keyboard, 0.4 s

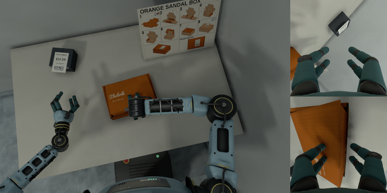R -43 984 174, -5 98 20, 27 21 -94, 58, tips 18 -39 131, 19 36 131, -19 36 131, -19 -39 131. L -378 954 209, -9 28 96, -73 -68 13, 46, tips 19 31 131, 19 -31 131, -19 -31 131, -19 31 131. Base. Camera 1118, 0 98 22, 100 0 0

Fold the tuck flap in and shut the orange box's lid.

R> d1 f16 s5 k8 l2 x20 thumb 0 3 0 index 0 -1 0 middle 0 -2 0 ring 0 3 0 L> a63 f5 w63 k5 e12 j21 x1
